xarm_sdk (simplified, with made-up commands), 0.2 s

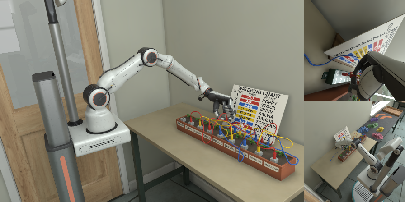R 778 -163 901, -28 -65 -71, 91 -41 1, 0, tips 25 51 154, 26 78 156, 10 64 89, -15 61 79, -31 59 72. Base. Camera -164 -1283 1558, 36 87 -33, 90 -41 -10
arm.set_servo_cartesian([778.1, -162.5, 901.1, 179.1, 44.8, 65.4])
arm.set_gripper_position(0)
arm.move_thumb(25.1, 51.3, 154.1)
arm.move_index(26.2, 78.2, 156.4)
arm.move_middle(9.5, 63.8, 88.6)
arm.move_ring(-14.6, 60.7, 79.4)
arm.move_little(-31.2, 59.2, 72.0)
base.move(0.0, 0.0, 0.0)

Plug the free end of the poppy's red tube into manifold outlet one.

arm.set_servo_cartesian([780.3, -153.2, 879.0, 179.7, 45.0, 66.1])
arm.move_thumb(29.1, 67.3, 147.1)
arm.move_index(29.2, 63.2, 148.4)
arm.move_middle(9.5, 63.7, 88.6)
arm.move_ring(-14.9, 61.2, 79.0)
arm.move_little(-30.3, 58.8, 71.9)
